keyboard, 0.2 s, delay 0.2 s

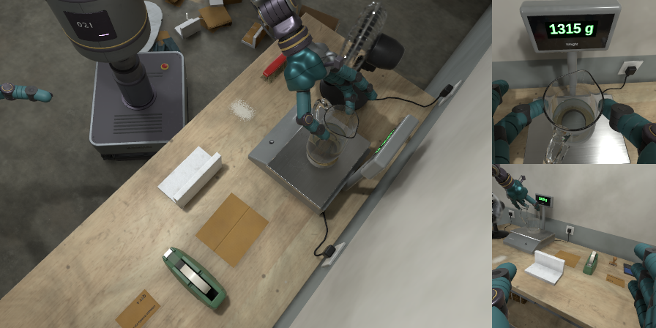R -550 800 400, 93 16 -33, -31 -16 -94, 202, tips 0 -119 232, 37 116 235, 0 116 235, -37 116 235. L 308 843 476, 56 63 -54, -69 0 -72, 90, tips 0 59 232, 37 -124 232, 0 -59 234, -37 -124 232. Camera 1166, 5 93 37, 100 -6 0

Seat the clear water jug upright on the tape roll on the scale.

L> x1 thumb 0 16 3 middle 0 -23 4
